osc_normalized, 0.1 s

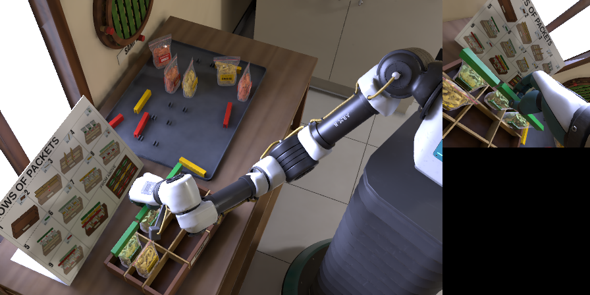R 498 -509 956, -17 -15 -98, 38 -92 7, 8, tips 17 36 125, 22 60 124, 4 58 122, -10 40 66, -22 39 60. Base. Camera 779 41 2044, -41 -41 -82, -71 70 0

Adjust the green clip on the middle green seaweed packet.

[0.003, -0.003, -0.006, 0.030, 0.003, 0.006, 1.00, 0.000, 0.000, 0.000, 0.000, 0.000, 0.000, 0.000, 0.000, 0.000, 0.000, 0.000, 0.000, 0.000, 0.000, 0.000, 0.000, 0.000, 0.000]
